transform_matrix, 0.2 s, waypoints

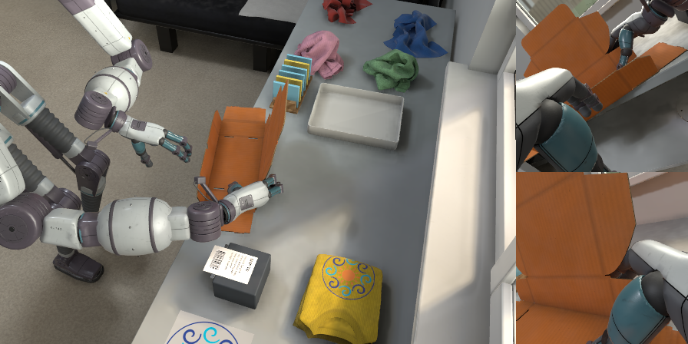R 773 -6 758, -21 79 -58, 91 37 17, 89, tips 24 3 153, 30 113 155, 6 113 154. L 496 -8 770, 31 14 -94, -92 -21 -33, 109, tips 22 5 154, 30 -123 155, 6 -126 154. Base. Camera 1067 -850 1830, -21 63 -75, 95 32 0
right matrix: -0.345 0.915 -0.210 0.773 0.494 0.368 0.788 -0.006 0.798 0.168 -0.579 0.758; gripper: 0.089; thumb: 0.024 0.003 0.153; index: 0.030 0.113 0.155; middle: 0.006 0.113 0.154
left matrix: 0.243 -0.920 0.307 0.496 -0.968 -0.210 0.137 -0.008 -0.062 -0.331 -0.942 0.770; gripper: 0.109; thumb: 0.022 0.005 0.154; index: 0.030 -0.123 0.155; middle: 0.006 -0.126 0.154
base: 0.000 0.000 0.000

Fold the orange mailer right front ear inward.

right matrix: -0.373 0.907 -0.195 0.772 0.489 0.371 0.790 -0.006 0.789 0.199 -0.582 0.746; gripper: 0.090; thumb: 0.000 0.003 0.150
left matrix: 0.232 -0.936 0.263 0.521 -0.972 -0.209 0.111 0.011 -0.049 -0.282 -0.958 0.792; gripper: 0.102; thumb: 0.021 0.003 0.154; index: 0.030 -0.118 0.155; middle: 0.006 -0.121 0.154
